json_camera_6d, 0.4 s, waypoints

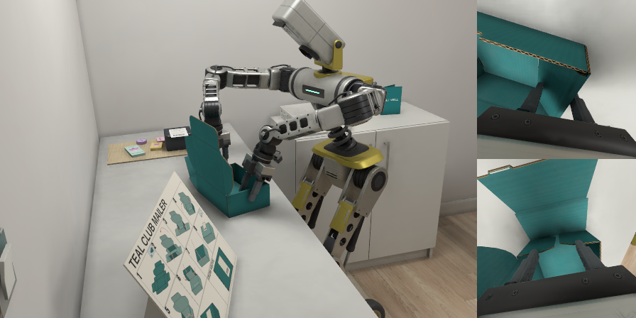R -84 23 1721, 5 93 35, 86 -22 46, 72. L 29 112 1556, -36 90 25, 49 41 -77, 50. Base. Camera 1534, -5 -93 -37
{"right": {"position": [-0.084, 0.023, 1.721], "rotation": [-0.507, -0.283, 0.814, 0.861, -0.216, 0.461], "gripper": 0.072}, "left": {"position": [0.029, 0.112, 1.556], "rotation": [0.795, 0.152, 0.588, 0.489, 0.414, -0.768], "gripper": 0.050}, "base": [0.000, 0.000, 0.000]}

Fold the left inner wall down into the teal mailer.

{"right": {"position": [-0.084, 0.032, 1.727], "rotation": [-0.507, -0.289, 0.812, 0.860, -0.230, 0.455], "gripper": 0.072}, "left": {"position": [0.030, 0.125, 1.558], "rotation": [0.827, 0.170, 0.536, 0.485, 0.267, -0.833], "gripper": 0.043}, "base": [0.000, 0.000, 0.000]}
